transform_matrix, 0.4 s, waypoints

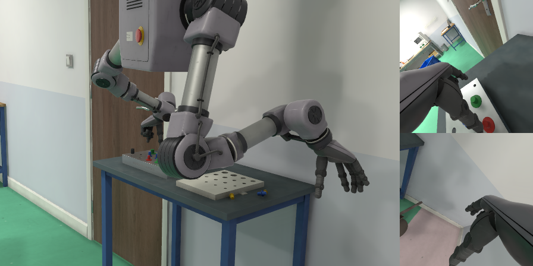R 335 -329 158, 1 -19 -98, 100 8 -1, 96, tips 15 -12 123, 26 105 124, 5 106 125, -16 106 122, -40 102 103. L 243 697 86, -1 3 -100, 27 -96 -3, 69, tips 15 12 123, 26 -102 126, 5 -43 77, -11 -40 66, -27 -38 59. Base. Camera -479 -1144 500, 45 87 -18, 89 -46 3
right matrix: -0.084 0.996 0.008 0.335 0.979 0.084 -0.188 -0.329 -0.188 -0.008 -0.982 0.158; gripper: 0.096; thumb: 0.015 -0.012 0.123; index: 0.026 0.105 0.124; middle: 0.005 0.106 0.125; ring: -0.016 0.106 0.122; little: -0.040 0.102 0.103
left matrix: 0.963 0.270 -0.006 0.243 0.271 -0.962 0.027 0.697 0.001 -0.028 -1.000 0.086; gripper: 0.069; thumb: 0.015 0.012 0.123; index: 0.026 -0.102 0.126; middle: 0.005 -0.043 0.077; ring: -0.011 -0.040 0.066; little: -0.027 -0.038 0.059
base: 0.000 0.000 0.000

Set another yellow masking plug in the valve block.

left matrix: 0.983 0.184 0.018 0.251 0.183 -0.983 0.024 0.676 0.022 -0.020 -1.000 0.086; gripper: 0.062; thumb: 0.015 0.006 0.124; index: 0.025 -0.096 0.126; middle: 0.005 -0.043 0.075
